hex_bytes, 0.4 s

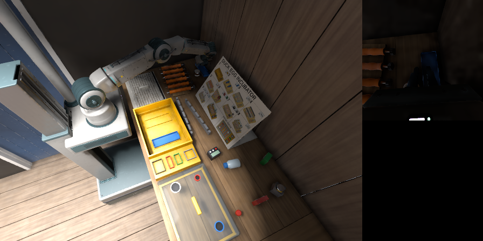R 133 832 1039, -18 86 47, 93 0 36, 19. Base. Camera 881, 0 83 55, 100 0 0

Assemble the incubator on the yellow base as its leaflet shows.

7867EE8D28158007DBD35800800800
